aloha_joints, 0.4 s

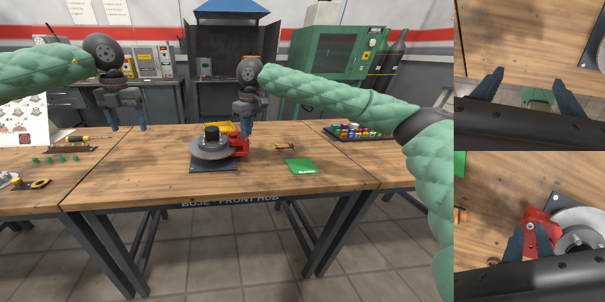R joints 96 42 -78 108 99 -103 -147, 721 -141 137, 0 0 -100, -56 83 0, 20. L joints 107 54 -85 112 -74 103 -124, 683 259 191, 0 0 -100, -6 -100 0, 80. Torso joints 478. Base. Head -6 31. Camera 151 -8 409, 85 -9 -53, -10 -99 0
[1.864, 0.947, -1.482, 1.957, -1.294, 1.800, -2.157, 0.73, 1.676, 0.731, -1.367, 1.889, 1.726, -1.805, -2.557, 0.18, 0.478, 0.000, 0.000, 0.000, -0.101, 0.545]

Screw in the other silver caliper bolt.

[1.864, 0.947, -1.482, 1.957, -1.293, 1.800, -2.157, 0.73, 1.660, 0.734, -1.372, 1.898, 1.711, -1.793, -2.555, 0.18, 0.478, 0.000, 0.000, 0.000, -0.101, 0.545]
